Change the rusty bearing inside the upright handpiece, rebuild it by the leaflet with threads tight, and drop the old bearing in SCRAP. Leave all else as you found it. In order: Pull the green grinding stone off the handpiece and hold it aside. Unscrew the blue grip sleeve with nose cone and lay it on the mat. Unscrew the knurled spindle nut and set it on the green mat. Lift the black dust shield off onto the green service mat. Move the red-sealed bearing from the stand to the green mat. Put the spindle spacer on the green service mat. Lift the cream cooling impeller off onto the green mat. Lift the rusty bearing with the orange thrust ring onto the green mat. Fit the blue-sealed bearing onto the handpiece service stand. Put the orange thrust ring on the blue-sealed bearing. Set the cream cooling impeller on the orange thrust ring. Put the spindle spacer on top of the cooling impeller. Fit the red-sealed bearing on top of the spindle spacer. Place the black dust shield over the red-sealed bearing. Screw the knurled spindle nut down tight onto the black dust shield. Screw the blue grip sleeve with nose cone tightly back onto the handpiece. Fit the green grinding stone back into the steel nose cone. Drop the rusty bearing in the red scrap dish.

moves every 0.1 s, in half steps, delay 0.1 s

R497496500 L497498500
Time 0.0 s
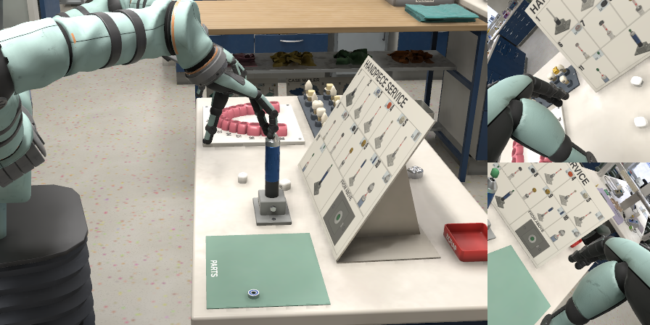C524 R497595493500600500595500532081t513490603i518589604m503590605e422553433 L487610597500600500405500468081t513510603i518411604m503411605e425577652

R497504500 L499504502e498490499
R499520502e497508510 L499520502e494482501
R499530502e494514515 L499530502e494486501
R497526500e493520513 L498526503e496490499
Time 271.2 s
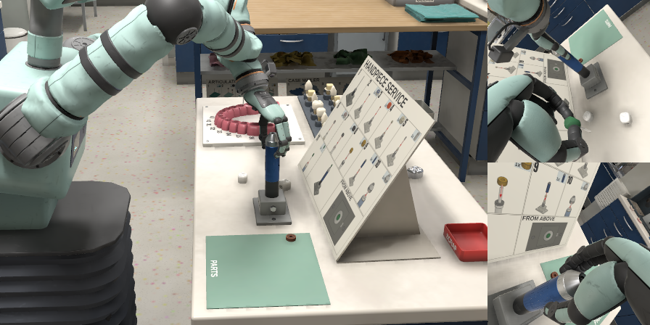C524 R513625552501600500555500416032t513517604i520561605m506561605e470552509 L500615604500600500460500592004t515473590i516452592m505462554e453593683

Rt500504500i500495500m500495500
Rt500504500i500495500m500495500
R497498498t500499500i500495500m500499500
Rt500505499i500498499m500497499
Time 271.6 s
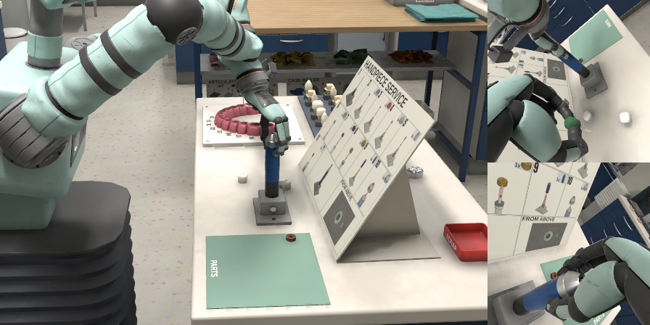C524 R513625552501600500555500416025t513519605i520556606m506557606e470552509 L500615604500600500460500592004t515473590i516452592m505462554e453593683

Rt501516496i499493498m499492497
Rt502522494i499491497m499490496
hold
R498498499500508500500t502520494i498490497m500490496
R500498497502516501500
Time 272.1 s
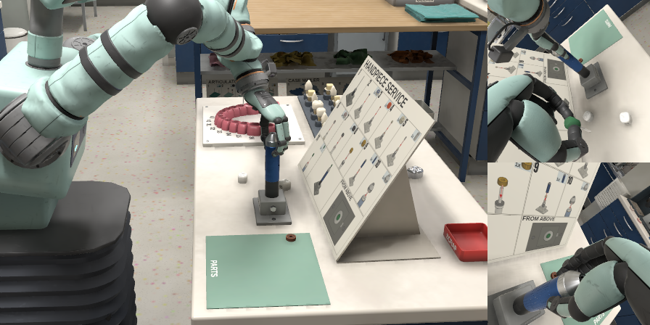C524 R513625552500600500553500415022t513522604i520555605m505556605e471552510 L500615604500600500460500592004t515473590i516452592m505462554e453593683

R498498496502526501500
R497496498500534500500t503521493i499489497m499489496
R497498498500538500500t505524491i498488496m499488495
R497498498500540500500t507527490i498487496m499486494
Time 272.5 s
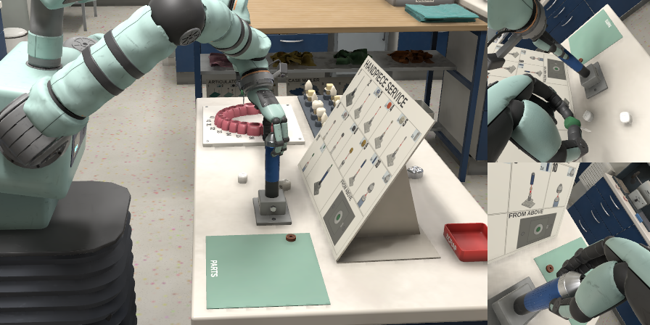C524 R514625552500600500532500405021t508522604i521554605m505557605e472553514 L500615604500600500460500592004t515473590i516452592m505462554e453593683

R495496497500540500500t509528490m499485494
R495496497500540500500t511527490
R494496498500540500500t513528490
R494496498500538500500
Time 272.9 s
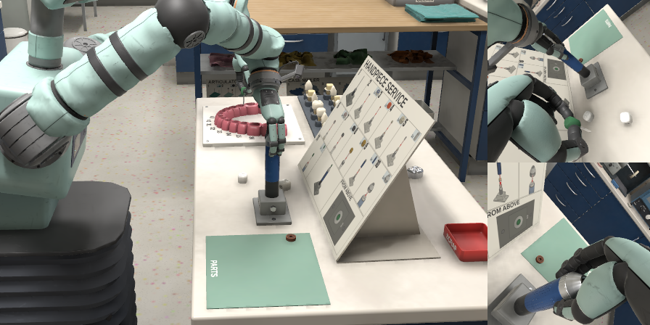C524 R514625552500600500503500400019t505523604i521554605m505556605e473556518 L500615604500600500460500592004t515473590i516452592m505462554e453593683

R497498498500532500500t516527489i497487495
R497498498500524500500
hold
hold
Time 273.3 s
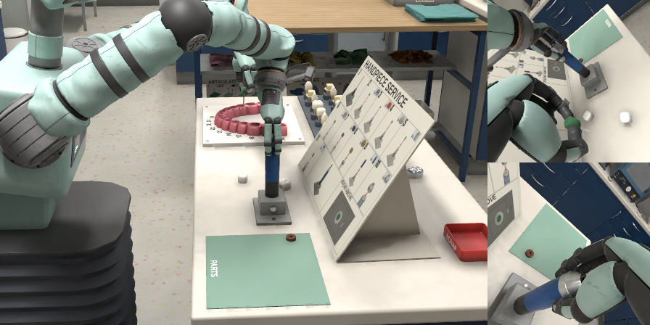C524 R514625552500600500486500401019t507523604i522553605m505556605e473557520 L500615604500600500460500592004t515473590i516452592m505462554e453593683

Rt512521493i497490497m500488495
Rt504507499i499497499m500496499
Rt500499500i500501500m500501500
Rt500499500i500501500
Rt500498500i500502500m500502500
Rt501498500i500502500m500502500
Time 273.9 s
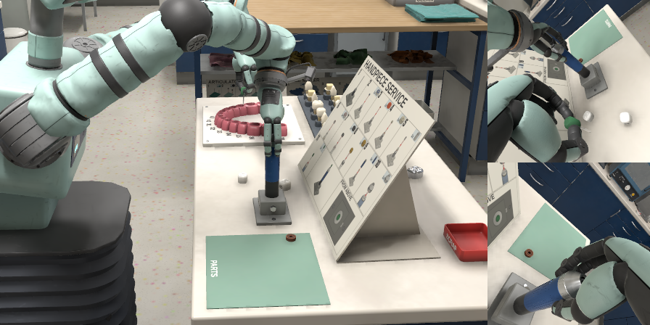C524 R513625552500600500486500401024t506520604i523556605m505558606e473557520 L500615604500600500460500592004t515473590i516452592m505462554e453593683

Rt502495500i499506500m500505500
Rt504493501i498510500m500506500
Rt504495501
Rt504497500i498504500
